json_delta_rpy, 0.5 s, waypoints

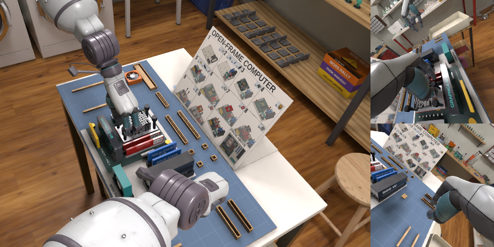R 750 -429 182, 0 0 -100, 95 32 0, 8, tips 21 38 153, 23 79 155, 8 55 93. L 673 -45 109, 0 0 -100, -33 94 0, 24, tips 22 -36 153, 34 -81 154, 9 -80 154. Camera 501 -738 926, 33 58 -75, 91 -41 8

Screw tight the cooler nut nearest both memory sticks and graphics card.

{"right": {"position": {"x": 0.1, "y": 0.5, "z": 0.5}, "thumb": {"thumb_x": -0.1, "thumb_y": 0.0, "thumb_z": 0.0}, "index": {"index_x": -0.5, "index_y": -0.1, "index_z": 0.1}, "middle": {"middle_x": 0.0, "middle_y": -0.1, "middle_z": 0.0}}, "left": {"position": {"x": 0.5, "y": -0.6, "z": -2.9}, "rotation": {"roll": 0.4, "pitch": -0.2, "yaw": 1.7}, "thumb": {"thumb_x": -0.1, "thumb_y": -0.1, "thumb_z": 0.0}, "index": {"index_x": 0.5, "index_y": 0.3, "index_z": 0.0}, "middle": {"middle_x": 0.0, "middle_y": 0.1, "middle_z": 0.0}}}
